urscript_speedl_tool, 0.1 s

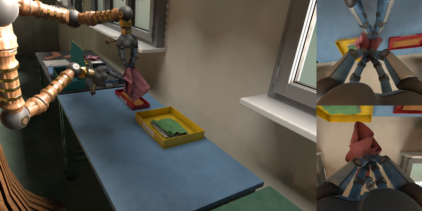R -194 507 1502, 83 31 46, -16 -67 73, 0, tips 0 -9 183, 13 2 182, 1 11 183, -11 0 184. L -151 409 1505, 7 100 3, -91 5 40, 4, tips 0 10 180, 13 -2 180, -1 -14 178, -17 0 178. Base. Camera 808, 2 40 92, 100 -6 0

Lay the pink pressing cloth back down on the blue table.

speedl(in_tool([-0.059, 0.052, -0.076, 0.00, 0.00, 0.00]), a=5) # right
rq_move(255) # right
set_thumb([0.000, 0.000, 0.000]) # right
set_index([0.000, 0.000, 0.000]) # right
set_middle([0.000, 0.000, 0.000]) # right
set_ring([0.000, 0.000, 0.000]) # right
speedl(in_tool([0.025, 0.028, -0.095, 0.00, 0.00, 0.00]), a=5) # left
rq_move(255) # left
set_thumb([0.000, 0.000, 0.000]) # left
set_index([0.000, 0.000, 0.000]) # left
set_middle([0.000, 0.000, 0.000]) # left
set_ring([0.000, 0.000, 0.000]) # left
set_base([0.000, 0.000, 0.00])
